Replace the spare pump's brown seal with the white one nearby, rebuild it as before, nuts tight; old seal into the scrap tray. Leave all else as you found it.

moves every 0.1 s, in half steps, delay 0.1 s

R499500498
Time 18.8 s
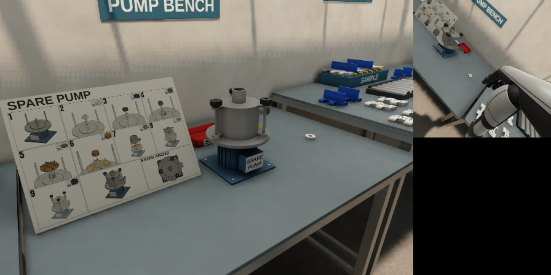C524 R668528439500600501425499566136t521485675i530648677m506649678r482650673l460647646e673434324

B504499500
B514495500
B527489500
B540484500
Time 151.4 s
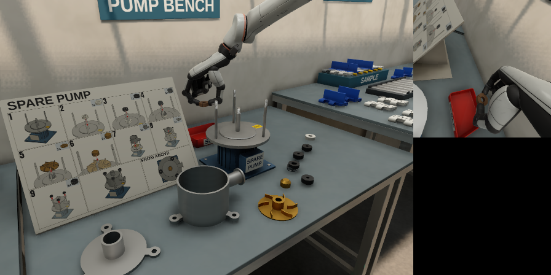C524 R497578487501600501402500518015t524542654i524591656m509564590r486560580l469559572e596476415

R504566498498466501500
R501554497498470501500t502524489i505476486m500500499r500501499
R502542499499476503500
R502528499499484503500
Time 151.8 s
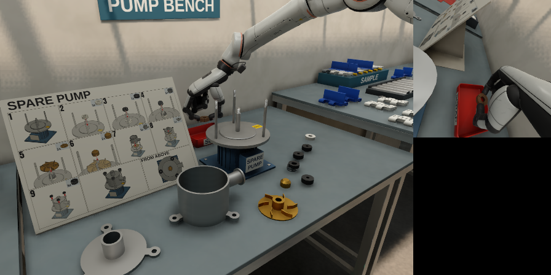C524 R497591487501600501400501493015t524542654i524591656m509564589r486560579l469559572e593490421

R504518498498492501500
hold
Rt501522490i504477488
Rt501518492i504481490m500501499r499501498l500501499
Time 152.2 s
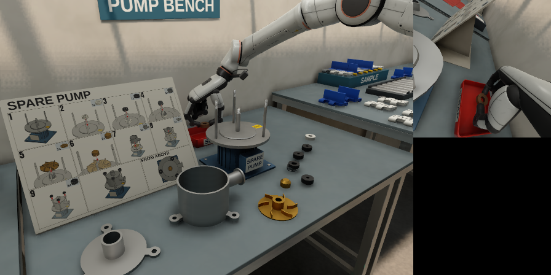C524 R497596487500600500401500485015t524542654i525591656m509564589r486561579l469559572e592496423

Rt501514495i503485493m500501497l500501498
Rt500509497i502489495m500501498r499502498
Rr500501500
R501498497500498500500m500500502l500500501
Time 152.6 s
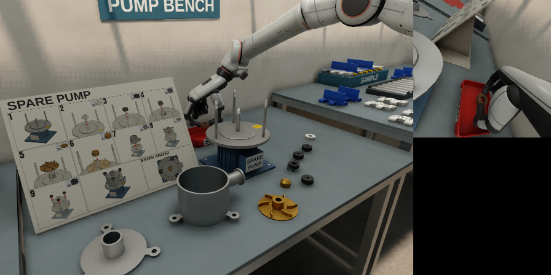C524 R497596487500600500401500485015t524541654i525591656m509565586r485562578l468560571e592496423

hold
hold
hold
R503504501
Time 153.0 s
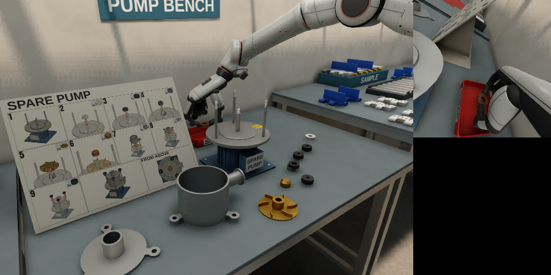C524 R497596487500600500401500484016t523541655i525591656m509565588r486562578l468560571e592497423

R504512503t501510496r500499501l501499501
R504528507
R504538507
R504540503
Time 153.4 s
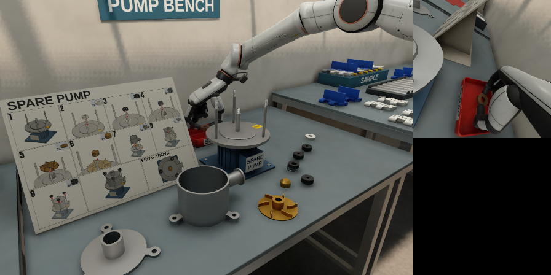C524 R497601488500600500401500484016t523541654i525591656m509565588r486561579l468559572e592500424

R502534499
R502524499
R500516500t501508497i501492496
Rt500503499i500497499
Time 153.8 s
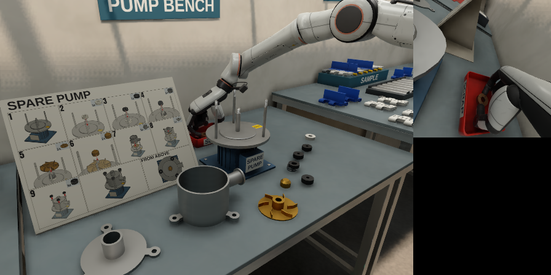C524 R498608489500600500401500484016t523541654i525591656m509565588r486561579l468559572e591505425

Rt500499500i500501500
Rt500499500
Rt500499500i500502500
Rt500498500i500503500
Rt499496500i499505500
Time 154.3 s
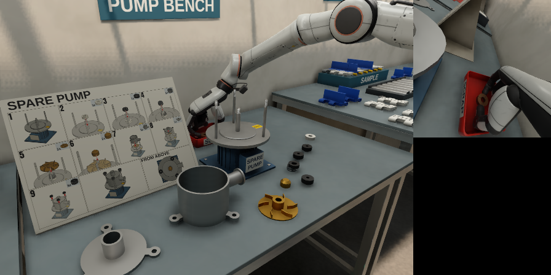C524 R497608489500600500401500484019t523538655i525592655m509565588r486561579l468559572e591506426

Rt499496500
Rt500498500i499504501
Rt500499500
hold
hold
